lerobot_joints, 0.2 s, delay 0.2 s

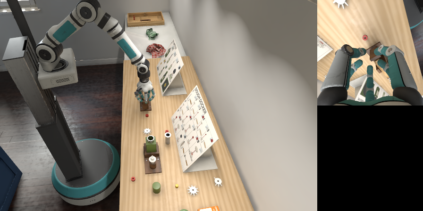R joints 23 45 102 1 33 -103, 548 -202 128, 0 1 -100, 19 98 1, 42, tips 0 -29 147, 28 -9 146, 17 24 147, -17 23 146, -27 -9 146. Torso joints 872. Base. Camera 271 -1272 1059, 24 70 -67, 94 -34 -2
{"j1.pos": 22.9, "j2.pos": 45.1, "j3.pos": 102.4, "j4.pos": 1.0, "j5.pos": 32.7, "j6.pos": -102.8, "grip.pos": 27, "thumb_x.pos": 0.0, "thumb_y.pos": -29.2, "thumb_z.pos": 146.6, "index_x.pos": 28.0, "index_y.pos": -8.8, "index_z.pos": 146.3, "middle_x.pos": 16.8, "middle_y.pos": 23.6, "middle_z.pos": 146.6, "ring_x.pos": -17.4, "ring_y.pos": 23.4, "ring_z.pos": 146.4, "little_x.pos": -27.5, "little_y.pos": -8.8, "little_z.pos": 146.3, "t1.pos": 872.3, "forward.pos": 0.0, "left.pos": 0.0, "turn_left.pos": 0.0}

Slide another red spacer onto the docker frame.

{"j1.pos": 26.4, "j2.pos": 54.0, "j3.pos": 97.8, "j4.pos": 0.3, "j5.pos": 28.1, "j6.pos": -107.5, "grip.pos": 27, "thumb_x.pos": 0.0, "thumb_y.pos": -29.2, "thumb_z.pos": 146.6, "index_x.pos": 27.9, "index_y.pos": -8.7, "index_z.pos": 146.3, "middle_x.pos": 16.7, "middle_y.pos": 23.6, "middle_z.pos": 146.6, "ring_x.pos": -17.6, "ring_y.pos": 23.7, "ring_z.pos": 146.6, "little_x.pos": -27.2, "little_y.pos": -8.7, "little_z.pos": 146.2, "t1.pos": 872.4, "forward.pos": 0.0, "left.pos": 0.0, "turn_left.pos": 0.0}
